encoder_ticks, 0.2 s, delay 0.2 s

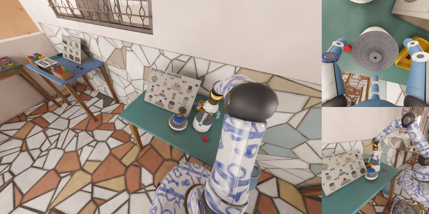R joints -15 28 -14 99 8 53 16, 531 32 930, 2 0 -100, 95 -32 2, 140, tips 0 -78 147, 68 39 147, -68 39 147. Torso joints 505. Base. Camera 14 177 1527, 63 22 -75, 33 -94 0
1878,2369,1887,3179,2139,2646,2235,140,0,-78,147,68,39,147,-68,39,147,505,0,0,2048

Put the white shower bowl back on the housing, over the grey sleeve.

1884,2396,1894,3199,2148,2597,2228,140,0,-78,147,67,39,147,-67,39,146,505,0,0,2048
